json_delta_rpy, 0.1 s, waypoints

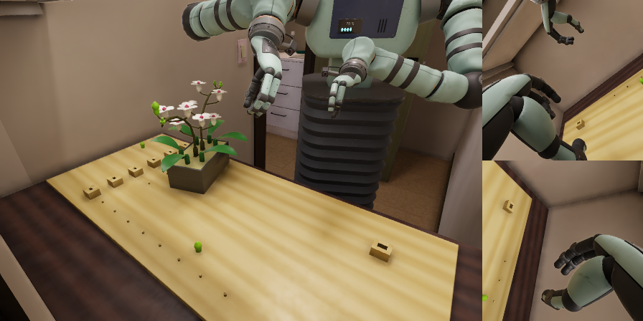R 552 -264 326, 20 -42 -89, 90 43 0, 32, tips 13 17 104, 20 62 105, 5 62 105. L 384 -100 257, 44 -20 -88, -84 24 -48, 39, tips 13 -4 96, 13 -75 97, 5 -36 62. Base. Camera 1007 -193 474, -85 -17 -49, -19 98 -3

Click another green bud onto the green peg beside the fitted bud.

{"right": {"position": {"x": 23.3, "y": -25.1, "z": -60.0}, "rotation": {"roll": -1.4, "pitch": 1.9, "yaw": -8.6}, "grip": 0.40, "thumb": {"thumb_x": 0.1, "thumb_y": -0.2, "thumb_z": 0.0}, "index": {"index_x": 0.0, "index_y": 0.1, "index_z": 0.0}, "middle": {"middle_x": -0.3, "middle_y": 0.3, "middle_z": 0.0}}, "left": {"position": {"x": 0.0, "y": -0.3, "z": 0.0}, "thumb": {"thumb_x": -0.2, "thumb_y": -0.7, "thumb_z": 0.3}, "index": {"index_x": 0.3, "index_y": 0.2, "index_z": -0.2}, "middle": {"middle_x": 0.0, "middle_y": 0.0, "middle_z": 0.1}}, "base": {"forward": 0.1, "left": 0.0, "turn_left": 0.0}}
